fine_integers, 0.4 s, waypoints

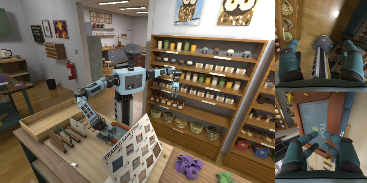R 399 -356 78, -24 50 -83, 36 -75 -56, 13, tips 19 -16 130, 19 14 130, -19 14 130, -19 -15 130. L 319 369 215, 0 0 -100, 67 -74 0, 112, tips 19 66 131, 19 -66 131, -19 -66 131, -19 66 131. Base. Camera 1117 -620 787, -75 50 -42, 54 84 4
39886,-35610,7824,-24936,-5630,1758,1345,1858,-1554,13021,1857,1411,13025,-1857,1399,13024,-1857,-1468,13024,31859,36855,21535,29309,11284,-45,11170,1857,6611,13104,1857,-6613,13102,-1857,-6612,13102,-1857,6614,13101,0,0,0

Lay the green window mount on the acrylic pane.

36429,-44358,12402,-26590,-5989,1335,1067,1858,-1543,13067,1857,1577,13105,-1857,1565,13104,-1857,-1587,13060,31770,36895,21553,29303,11282,-37,11170,1857,6612,13103,1857,-6613,13102,-1857,-6612,13102,-1857,6616,13100,23,24,0
